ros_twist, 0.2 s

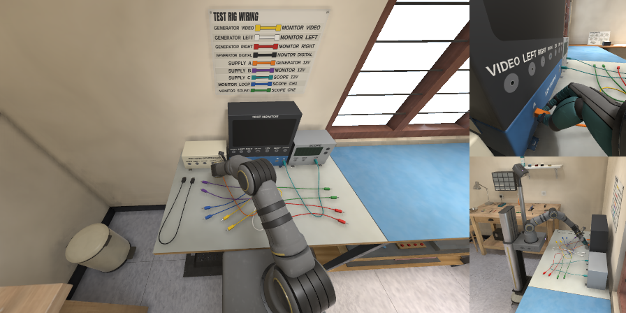R 626 95 50, 72 -2 -70, -3 -100 0, 0, tips 13 33 104, 13 50 105, 5 37 53. Base. Head -3 45. Camera 21 155 718, 71 -4 -71, -5 -100 0

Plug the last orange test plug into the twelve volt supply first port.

twist: {linear: {x: 0.010, y: 0.000, z: -0.001}, angular: {x: 0.00, y: 0.00, z: 0.00}}
gripper: {position: 0.000}
thumb: {thumb_x: -0.022, thumb_y: -0.117, thumb_z: 0.080}
index: {index_x: -0.030, index_y: 0.118, index_z: 0.090}
middle: {middle_x: 0.000, middle_y: 0.000, middle_z: 0.000}
cmd_vel: {linear: {x: 0.000, y: 0.000}, angular: {z: 0.00}}
head: {pan: 0.00, tilt: 0.00}
